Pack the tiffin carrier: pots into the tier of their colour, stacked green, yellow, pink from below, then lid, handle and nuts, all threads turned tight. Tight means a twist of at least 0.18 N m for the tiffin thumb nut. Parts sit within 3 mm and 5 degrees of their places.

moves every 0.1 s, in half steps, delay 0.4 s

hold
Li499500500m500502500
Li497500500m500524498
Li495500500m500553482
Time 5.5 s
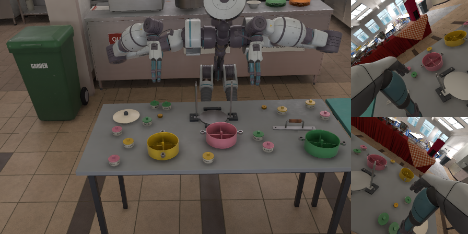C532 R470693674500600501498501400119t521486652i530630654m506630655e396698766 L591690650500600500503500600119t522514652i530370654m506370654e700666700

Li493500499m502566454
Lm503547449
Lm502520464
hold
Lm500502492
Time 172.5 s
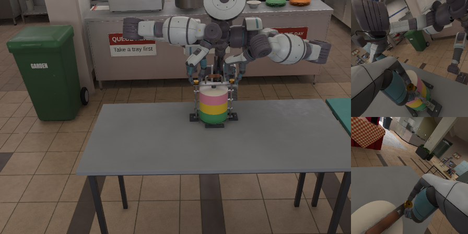C532 R519693651497600499416497447012t520536653i524581654m509556579e437641707 L566694649490599506586511450012t522464653i523420655m509444578e681674684

Li501507498
Lm500500499
L502500500t500495499i501508498
hold
Rt502509498i500493498 Lt500497499i500504499
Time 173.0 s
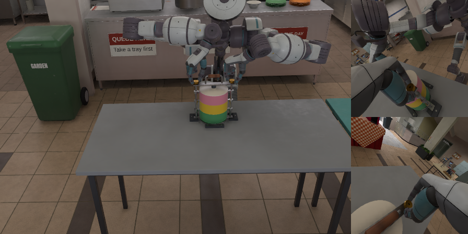C532 R519693651497600499416497446012t521536653i524581654m509556579e437641706 L566694649491599506586511450012t522465653i523419655m509445580e681673684

R500500500500496500500t500501500i500499500 L502500498500498500500t501500500i500501500m500500501
R502500500500492500500t500499500i500501500 L502500498500494500500t500501500i500499500
R502500500500490500500 L502500500500490500500
R500500500500478500500t500499500i500501500 L504500500500478500500t500502500i500500499
R500500500500456500500 L504500500500456500500t500502500i500499500e545488531
R500500502498438500500t500499500 L504498502500438500500
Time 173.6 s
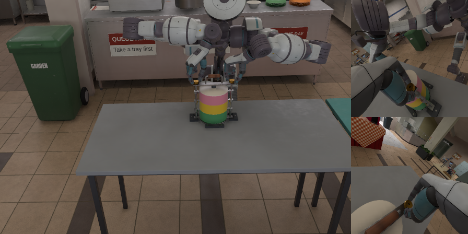C532 R519693651497600499416497445013t521535653i523581654m509556579e437641707 L566694649491599506586511451013t522464653i523418655m509445579e681674684

R498498504496428500500e433530559 L504498504500426502500e566466554
R496500504496422500500 L502500504498420502500
R498500502496422500500 L499498506498422500500i500502499
R498500500494426499500e438544566 L498498504498426500500e532446542
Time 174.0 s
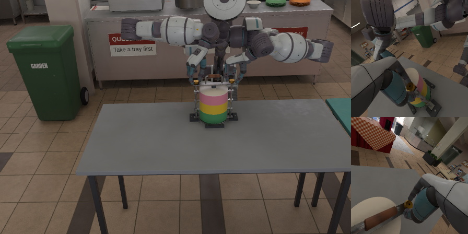C532 R520694650496600499428497430015t521534653i523583654m509556579e433643710 L566694648490599505594511467016t522466653i523415655m509445580e687672688

R496500500494430497500 L498500502498430500500
R498500500496432496500m500500501 L500498504498430500500
R498500500498432496500t500498500m500499504 L498500504498428500500e493462505
R496500500498430496500 L498500502500428498500e478490481
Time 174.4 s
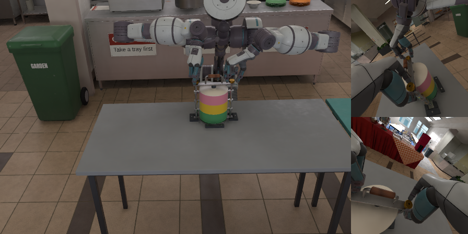C532 R519693651497600496476495403016t521533653i523584654m509556579e419651722 L567694649490600499597510523017t522467653i523415655m509445580e698664699

R496500498498428496500 L498500500500428498500e462516460
R496502496498428496500 L496500500500428498500
R496502498498428496500 L498500500500426498500
R496500500498426496500m500500501e499524494 L498498502500424496500t500501500i500499500m500501506
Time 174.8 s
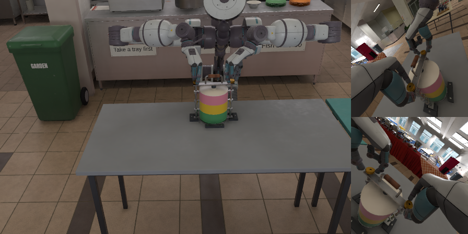C532 R520693651501600493527493404016t521533653i523584654m509556580e410659733 L567693650493600494572510568016t522467653i523416654m509445580e699653703

R496500498500426496500m500500502 L496500502502424496500m500501509
R498500496502426496500m500500502 L496500500502424496500t500502501m500501509e412452462
R499502494502420498500 L496500498504418496500m500500503
R501502494502410498500m500500501e545512420 L496500500504408498500m500500503e395450466
